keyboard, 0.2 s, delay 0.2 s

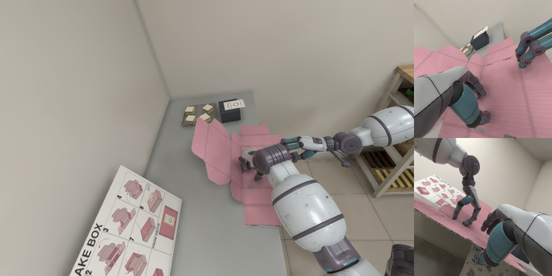R 235 734 574, -79 61 6, -61 -79 5, 60, tips 22 18 153, 30 98 155, 6 99 154. L 76 726 498, -7 100 -2, 41 1 -91, 42, tips 21 -25 153, 29 -87 154, 6 -88 154. Base. Camera 1549, -12 69 71, 99 17 0

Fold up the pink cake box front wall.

R> a5 r15 s1 l1 L> x17 thumb 1 -9 -2 index 0 7 -1 middle 0 3 -1
